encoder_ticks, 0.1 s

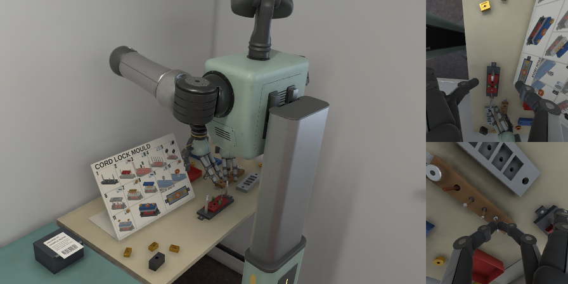R joints 72 56 -119 99 -49 -12 -14, 392 -336 61, -6 5 -100, -80 59 8, 0, tips 0 -10 145, 23 98 133, 0 8 146, -23 97 133. L joints 95 -1 -114 125 -67 -9 39, 284 -19 233, 0 0 -100, 99 11 0, 66, tips 0 43 145, 23 -102 129, 0 -41 147, -23 -98 133. Torso joints 924. Base. Camera -629 968 1018, 58 -68 -44, -73 -68 8
2873,2689,695,3177,1492,1917,1888,0,0,-10,145,23,98,133,0,8,146,-23,97,133,3132,2040,749,3465,1290,1942,2489,66,0,43,145,23,-102,129,0,-41,147,-23,-98,133,924,0,0,2048

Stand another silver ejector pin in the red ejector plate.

2901,2713,705,3218,1456,1915,1904,0,0,1,140,23,92,138,0,-9,139,-23,91,138,3132,2040,749,3466,1290,1942,2490,67,0,44,145,23,-102,129,0,-41,147,-23,-102,129,924,0,0,2048
